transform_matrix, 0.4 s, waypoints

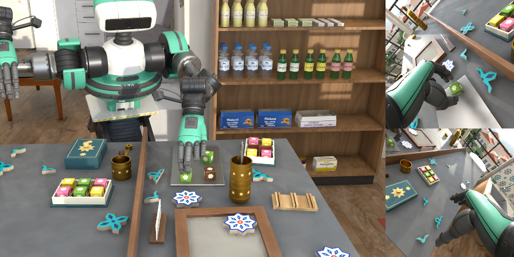R 445 -396 229, 0 0 -100, 100 0 0, 96, tips 15 -12 123, 21 106 124, 4 106 125, -13 107 122, -28 104 102. L 743 20 52, 1 0 -100, -90 43 -1, 41, tips 15 -19 124, 23 -75 126, 7 -75 125, -10 -40 66, -22 -39 59. Base. Camera 1724 -333 602, -86 33 -39, 35 93 0
right matrix: 0.000 1.000 -0.001 0.445 1.000 0.000 0.000 -0.396 0.000 -0.001 -1.000 0.229; gripper: 0.096; thumb: 0.015 -0.012 0.123; index: 0.021 0.106 0.124; middle: 0.004 0.106 0.125; ring: -0.013 0.107 0.122; little: -0.028 0.104 0.102
left matrix: -0.429 -0.903 0.008 0.743 -0.903 0.429 -0.004 0.020 0.000 -0.009 -1.000 0.052; gripper: 0.041; thumb: 0.015 -0.019 0.124; index: 0.023 -0.075 0.126; middle: 0.007 -0.075 0.125; ring: -0.010 -0.040 0.066; little: -0.022 -0.039 0.059
base: 0.000 0.000 0.000

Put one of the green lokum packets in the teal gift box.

left matrix: -0.429 -0.903 0.008 0.743 -0.903 0.429 -0.003 0.020 0.000 -0.009 -1.000 0.041; little: -0.021 -0.039 0.059
